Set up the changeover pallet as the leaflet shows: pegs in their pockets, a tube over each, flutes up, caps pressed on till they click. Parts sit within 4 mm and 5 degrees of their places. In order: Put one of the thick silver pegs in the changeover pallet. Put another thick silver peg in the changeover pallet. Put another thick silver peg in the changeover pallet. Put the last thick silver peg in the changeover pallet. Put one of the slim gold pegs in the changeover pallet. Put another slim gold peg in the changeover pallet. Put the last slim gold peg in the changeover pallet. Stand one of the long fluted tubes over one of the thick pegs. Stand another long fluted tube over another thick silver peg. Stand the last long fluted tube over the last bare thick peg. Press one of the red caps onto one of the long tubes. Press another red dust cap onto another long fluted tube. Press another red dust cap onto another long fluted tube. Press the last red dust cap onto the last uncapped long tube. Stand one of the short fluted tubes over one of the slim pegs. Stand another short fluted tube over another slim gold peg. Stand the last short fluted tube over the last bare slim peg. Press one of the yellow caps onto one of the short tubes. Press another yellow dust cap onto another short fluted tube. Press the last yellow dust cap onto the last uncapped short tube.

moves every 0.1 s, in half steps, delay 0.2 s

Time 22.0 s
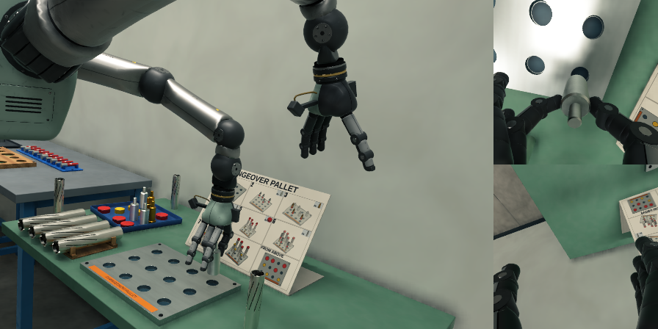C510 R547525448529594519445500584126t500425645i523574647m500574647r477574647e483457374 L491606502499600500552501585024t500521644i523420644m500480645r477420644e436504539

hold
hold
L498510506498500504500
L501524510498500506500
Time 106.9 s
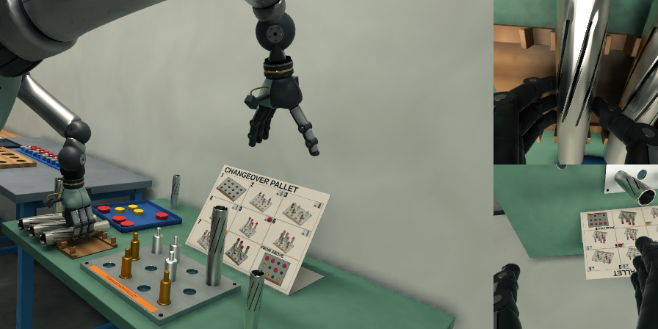C510 R523525472523594526425500566126t500425645i523574647m500574647r477574647e482457383 L381620554507599508422500562035t500526644i523474646m500474646r477473646e318510574

L518410493498496496500e503456508
L528412492487484487500e482460505
L533426490477470479500e458474503
L537438490470466476500e454484499
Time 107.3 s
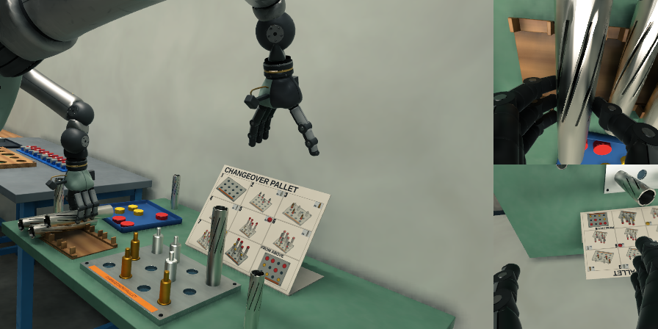C510 R523525472523594526425500566126t500425645i523574647m500574647r477574647e482457383 L385603553511599505419506558035t500526644i523474646m500474646r477473646e315502575

L545442489468466474500e464490496
L551442487466466476500
L553444484465466478500
L553446484465468480500
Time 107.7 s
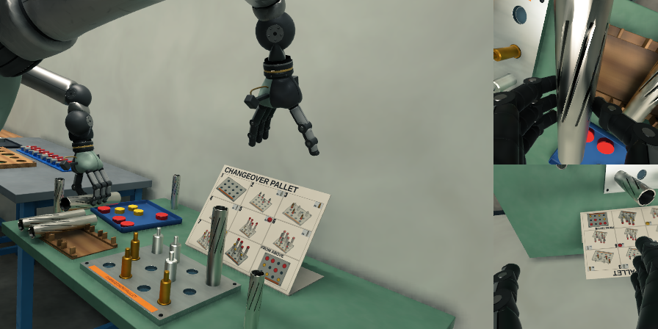C510 R523525473523594526425500566126t500425645i523574647m500574647r477574647e482457383 L395590550529595487410532531035t500526644i523474646m500474646r477474646e306499575

L553448484463470482500
L557452484461470483500
L557458484459470485500
L557464482457474487500
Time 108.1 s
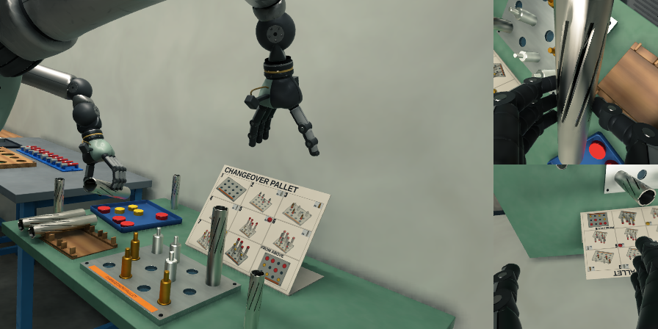C510 R523525472523594526425500566126t500425645i523574647m500574647r477574647e482457383 L408579547546584470412548498034t500526644i523474646m500474646r477474646e303501574

L561470482457474487500e518524499
L563476482457476489500e524528498
L565480480455478491500e530536496
L569484479453480491500e538544494
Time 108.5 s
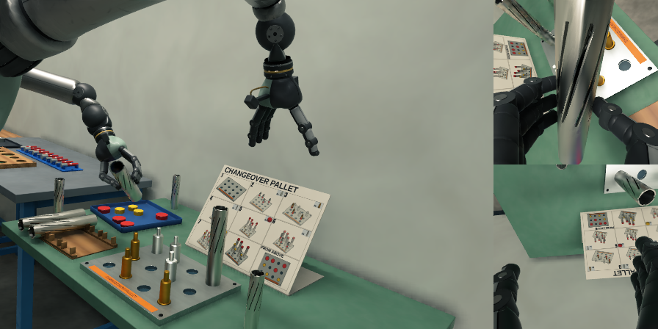C510 R523525472523594526425500566126t500425645i523574647m500574647r477574647e482457383 L422573543560567455420548465034t500526644i523474646m500474646r477474646e306507574

L569490477451482493500
L571496477451484493500
L571500477451486493500
L573500475450488495500
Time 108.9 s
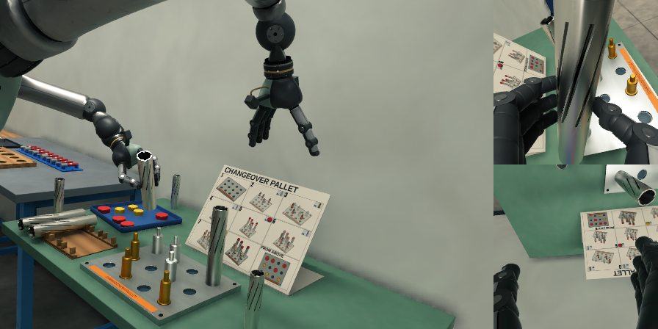C510 R523525472523594526425500566126t500425645i523574647m500574647r477574647e482457383 L439571538569545443428534439034t500526644i523474646m500474646r477474646e315517571

L573500475450490497500
L567504478452494497500
L557510480456496499500
L535518488474496500500
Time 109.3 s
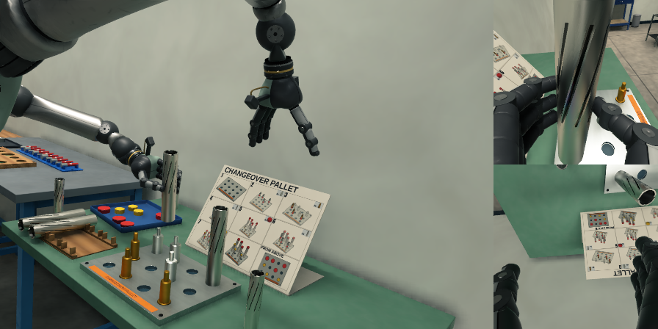C510 R523525472523594526425500566126t500425645i523574647m500574647r477574647e482457383 L455571534574520435433509426034t500526644i523474646m500474646r477474646e328531564

L514524493492498499500
L500516498
L496504498
hold
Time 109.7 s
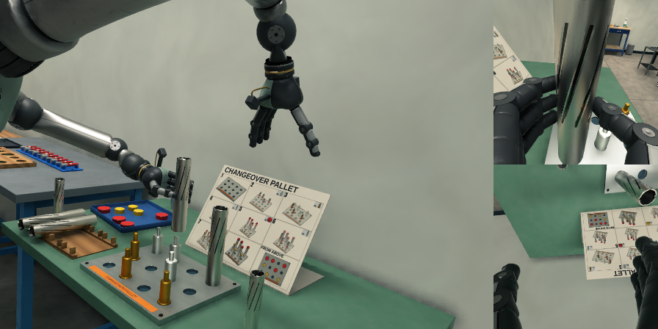C510 R523525472522594526425500566126t500425645i523574647m500574647r477574647e482457383 L460576532574512434434499425034t500526644i523474646m500474646r477474646e335537560

hold
L496508498504500502500
L492520499508500503500
L492530499e510498499
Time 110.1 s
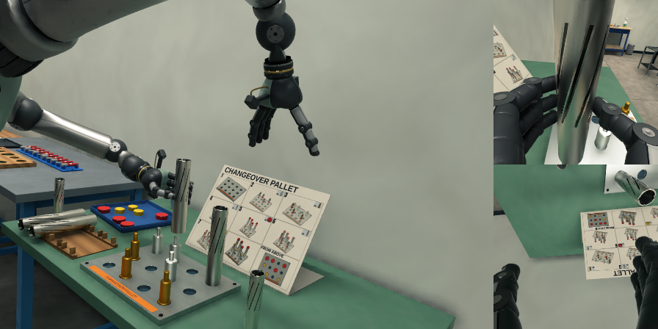C510 R523525472523594526425500566126t500425645i523574647m500574647r477574647e482457383 L460577532574513435434500425034t500526644i523474646m500474646r477474646e335537560

L494534500
L496530498
L498522498
L498520500
